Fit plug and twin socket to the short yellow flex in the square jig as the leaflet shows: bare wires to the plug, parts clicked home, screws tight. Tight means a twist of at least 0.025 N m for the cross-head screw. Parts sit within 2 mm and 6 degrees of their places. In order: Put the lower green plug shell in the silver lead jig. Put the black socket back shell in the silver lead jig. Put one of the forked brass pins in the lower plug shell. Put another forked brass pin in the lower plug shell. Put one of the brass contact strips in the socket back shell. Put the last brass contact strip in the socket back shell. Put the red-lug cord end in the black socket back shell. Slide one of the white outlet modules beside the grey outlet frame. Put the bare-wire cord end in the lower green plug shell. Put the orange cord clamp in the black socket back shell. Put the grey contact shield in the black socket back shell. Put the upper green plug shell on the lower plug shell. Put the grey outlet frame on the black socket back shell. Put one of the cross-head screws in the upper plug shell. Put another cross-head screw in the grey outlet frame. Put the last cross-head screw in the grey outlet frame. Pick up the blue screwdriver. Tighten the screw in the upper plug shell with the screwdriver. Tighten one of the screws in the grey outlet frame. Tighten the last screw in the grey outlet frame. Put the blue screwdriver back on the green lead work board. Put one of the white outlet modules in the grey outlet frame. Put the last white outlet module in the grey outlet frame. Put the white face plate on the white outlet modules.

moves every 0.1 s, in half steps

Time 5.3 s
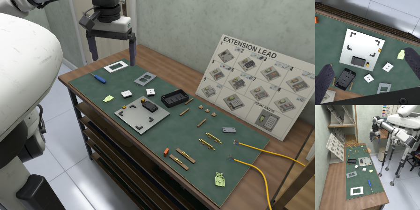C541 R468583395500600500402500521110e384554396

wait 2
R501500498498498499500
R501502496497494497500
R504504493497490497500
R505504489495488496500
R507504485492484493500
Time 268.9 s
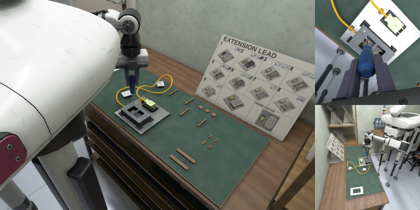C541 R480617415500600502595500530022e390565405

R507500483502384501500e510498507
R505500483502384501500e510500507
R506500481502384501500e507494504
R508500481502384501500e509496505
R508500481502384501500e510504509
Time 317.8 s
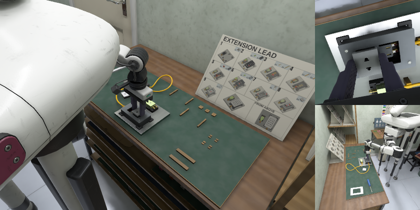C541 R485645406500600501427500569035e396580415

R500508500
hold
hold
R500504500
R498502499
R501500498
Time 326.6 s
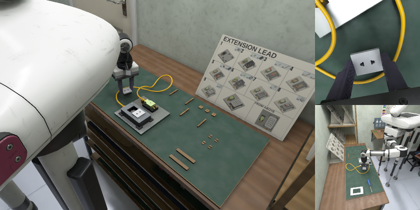C541 R467649448500600500414500449041e387577408

R501430496
R504434487500498500500
R514448460500490500500e502462486
R524468428500484500500e500472487
R535484400500478500500e497500497
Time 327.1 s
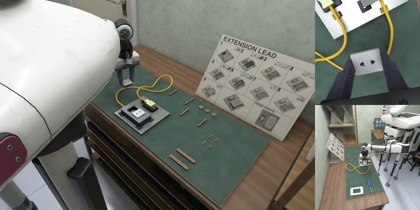C541 R470635440500600500418500443041e387569405

R539496384500474500500e501506502
R538506388500472500500
R532512401500474500500
R523526432
R512542460498494499500
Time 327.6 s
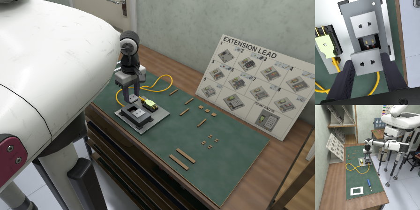C541 R478636415500600501431501428041e389568406

R505544483
R502534494
R500518500
R500506500
hold
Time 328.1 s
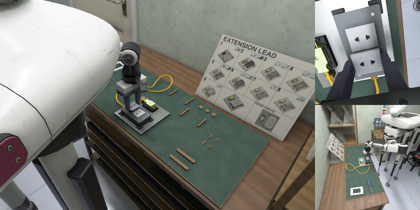C541 R479644412500600500431500427041e390571408

hold
R499504502500502500500
R497508503
R497512503e500498500
R498510501
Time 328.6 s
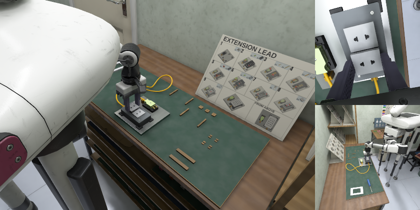C541 R479645413500600500431500428041e390571408

R500506500
hold
hold
hold
R500508500
R500516500
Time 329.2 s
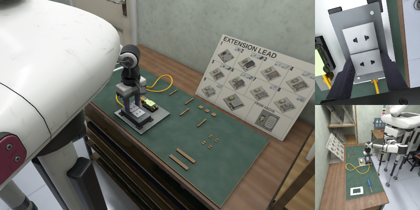C541 R479647413500600500431500428041e390571408

R502518501
R502518501
R502518501
hold
R500512500
R500506500
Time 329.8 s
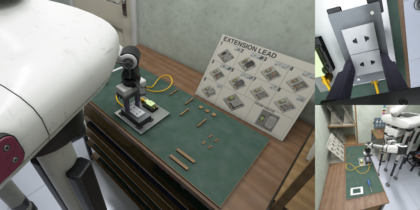C541 R479647413500600500431500428041e390572409

R502500501
R502496501
R502494501
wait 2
R502494501500500500510
R502494501500500500508
hold
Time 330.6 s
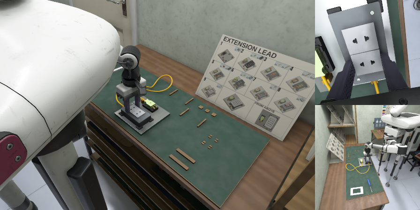C541 R479647413500600500431500428043e390572408

hold
hold
hold
hold
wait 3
R500484500
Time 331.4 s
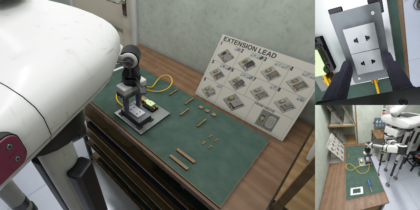C541 R479647413500600500431500428049e390572408

R499468502500500500539
R494458513
R490460526500496500500
R484474545500482500500
R478490564500466500500e491490487
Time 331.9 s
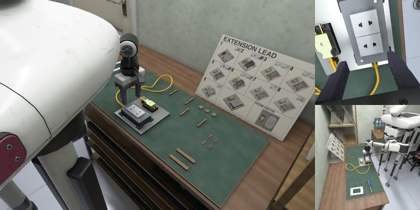C541 R477638418500600500434500424067e388569406

R470498591500454500500e493492489
R461500614502448501500
R455500626502444501500
R455500628502442501500
R457500629502444501500e514504515
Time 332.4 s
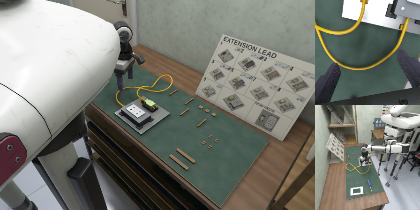C541 R467638447500600500475500403088e387569405

R458500630502444501500e525504522
R458500630502444501500e531508528
R458500630502444501500e539514535
R457500629502444501500e545518539
R458500630502444501500e554522542
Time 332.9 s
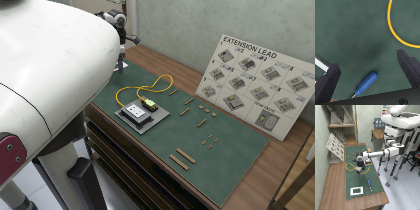C541 R456638480500600499525499403088e396572413

R460500626502446501500e564524545
R463500616502448501500e572526545
R469500595504454501500
R478504573503460503500
R486516554501474502500
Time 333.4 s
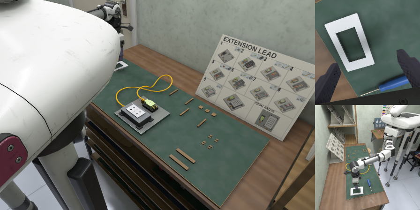C541 R446638506500600499564499423088e413579423

R490530539502488501500
R495546524
R497552511
R499548504
R501536502500500500500
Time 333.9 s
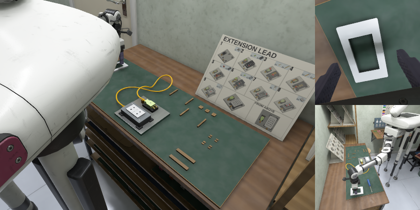C541 R445649512500600500568500426088e418586426

R500520500
R500506500
hold
hold
R493514502
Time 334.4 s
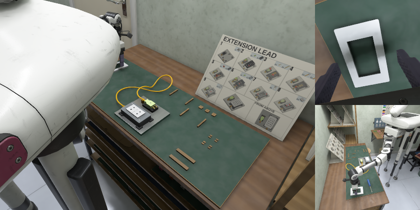C541 R445651512500600500568500426088e418588426

R487530502e496508499
R487538500
R494532500
R498520499
hold
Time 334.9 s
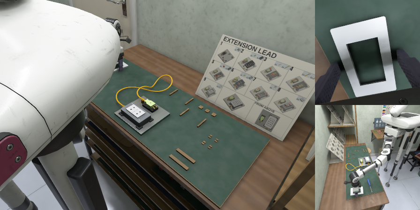C541 R443658512500600500568500426088e417591426

hold
R500500500
R500500500500500500460
R500500500500500500460
R500500500500500500460
R500500500500500500460
R500500500500500500460
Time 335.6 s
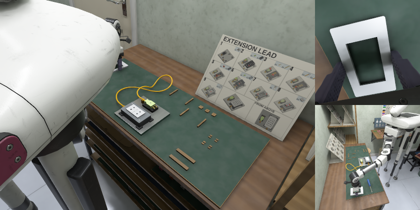C541 R443658512500600500568500426070e417591426

R500500500500500500490
R500500500500500500490
R500500500500500500490
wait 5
R500484500
R500464500
R500444500
R501434498
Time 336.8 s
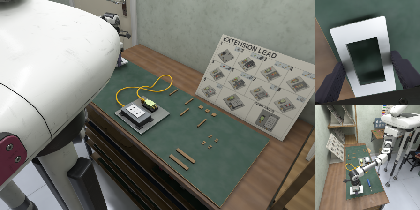C541 R443650512500600500568500426070e417588426

R501430496
R503432490500502500500e496460493
R511448472500512500500
R520464448500522500500
R531484418500536500500
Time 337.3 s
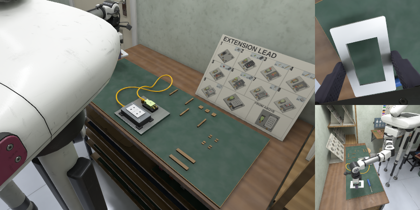C541 R446637505500600501559501420070e412578423

R541496393498546499500e425466456
R546500378498552499500e430466454
R549500373498552499500e439472454
R550502369498554499500e448480459
R550502369496554499500e462484467
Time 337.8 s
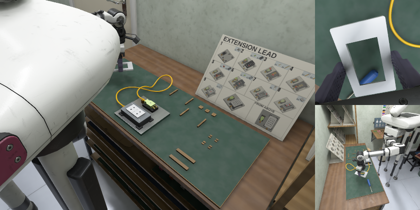C541 R458636473500600501517501402070e394570411

R550502371496554499500e469486472
R550502371498554499500e476488476
R552502371498554499500e484492483
R552500371498554499500e493494489
R549500373498554499500e498492493
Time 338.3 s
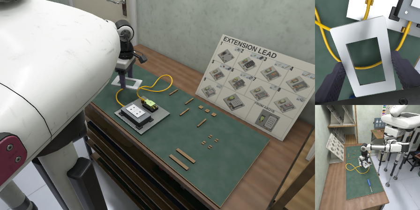C541 R471636440500600501470501405070e388567405

R549500375498554499500
R546502384496550499500
R542502398496544499500
R532502424498538499500
R523506446500532500500
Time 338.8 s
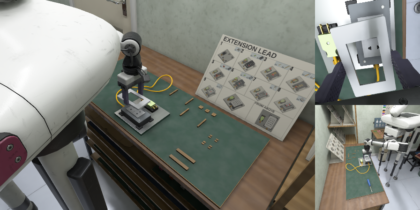C541 R480637415500600501435501424070e391567407

R515522463498520499500
R512536468e515506513
R508538480
R505530491
R501518498
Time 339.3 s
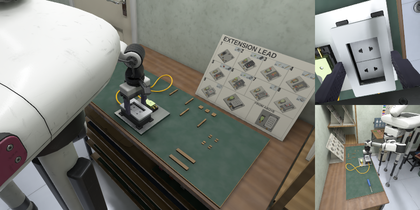C541 R483644409500600500431500427070e394569410

hold
R500500500
hold
hold
R498506501
R498512501
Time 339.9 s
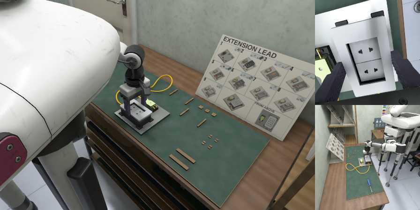C541 R482645409500600500431500427070e394569410

R498510501
R500504500
R500504500
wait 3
R501502498
R500502500
hold
R499502504
hold
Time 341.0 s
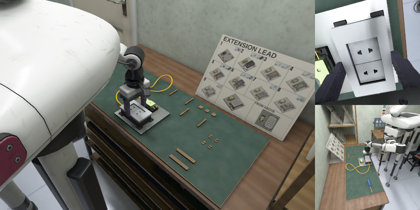C541 R482646409500600500431500428070e394570410

R498502501
hold
R498502499
R499502498
R501500498
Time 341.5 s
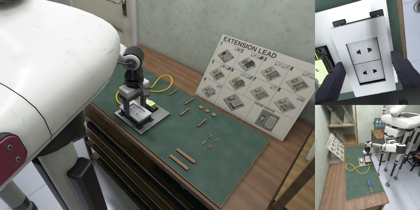C541 R482646409500600500431500427070e393570410

R502500499
R502500501
R499502502
hold
hold
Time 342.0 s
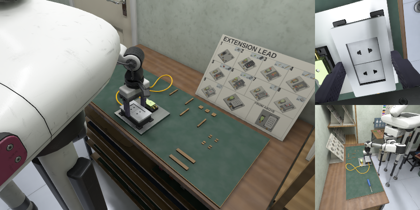C541 R482647409500600500431500427070e393570410

hold
R500506500
R500514500
R500518500
R500522500
hold
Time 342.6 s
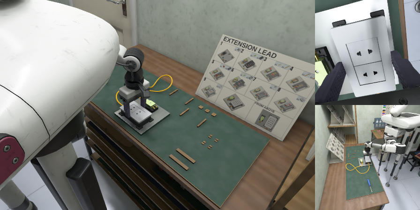C541 R482647409501600500431501427070e394571411

hold
R500514500
R500508500
R500502500
R500496500
hold
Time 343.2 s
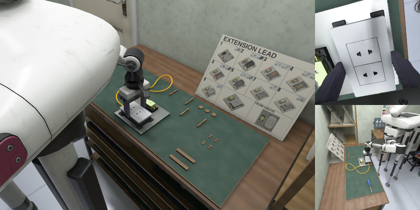C541 R482647409501600500431501427070e393571410

hold
R500496500500500500510
hold
hold
hold
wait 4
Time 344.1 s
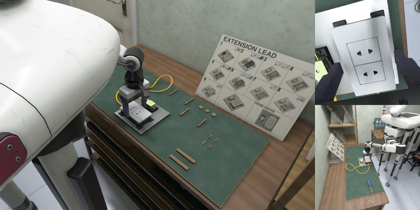C541 R482647409501600500431501427080e393571410

R500500500
hold
hold
R500486500
R498468499
R496448501e493472483
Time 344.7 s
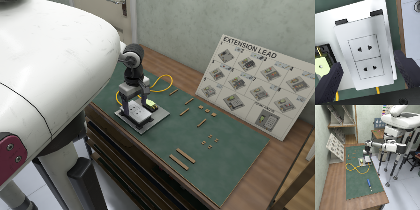C541 R482642409501600500431501428080e393569410

R490432499e484490483
R476416497e472504477
R461410497e461502465
R457418497e462490459
R461432497499500502500
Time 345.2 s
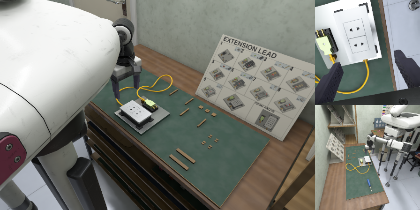C541 R474621409501600501431501428080e385567402

R473452498
R484470499
R492486500
hold
hold
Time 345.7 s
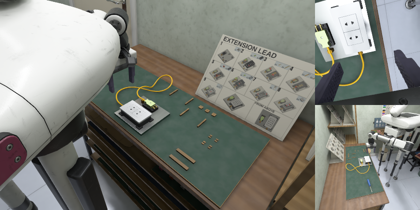C541 R471616409500600500431500428080e382566398

hold
hold
hold
hold
hold
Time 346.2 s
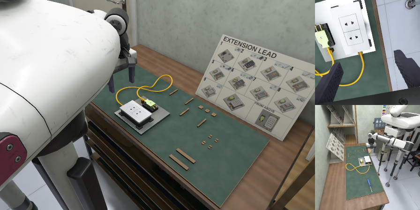C541 R471616409500600500431500428080e382566398

hold
hold
hold
hold
hold
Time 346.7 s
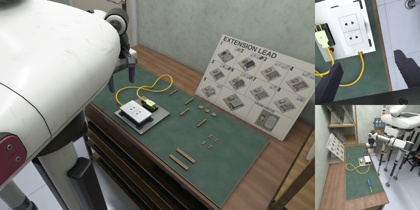C541 R471616409500600500431500428080e382566398

done
